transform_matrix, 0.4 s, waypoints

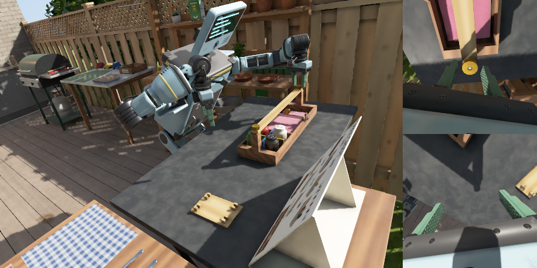R 388 -329 1014, 0 -1 -100, 77 -64 1, 110. L 541 239 965, 0 1 -100, -95 33 0, 46. Base. Camera 990 -1011 1425, -61 64 -47, 77 62 -17
right matrix: 0.639 0.769 0.003 0.388 0.769 -0.639 -0.008 -0.329 -0.004 0.008 -1.000 1.014; gripper: 0.110
left matrix: -0.326 -0.945 0.000 0.541 -0.945 0.326 0.011 0.239 -0.010 0.004 -1.000 0.965; gripper: 0.046
base: 0.000 0.000 0.000

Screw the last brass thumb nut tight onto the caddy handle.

right matrix: 0.639 0.769 0.004 0.388 0.769 -0.639 -0.008 -0.329 -0.004 0.008 -1.000 1.014
left matrix: -0.293 -0.956 -0.009 0.534 -0.956 0.293 0.000 0.243 0.003 0.008 -1.000 0.995; gripper: 0.060
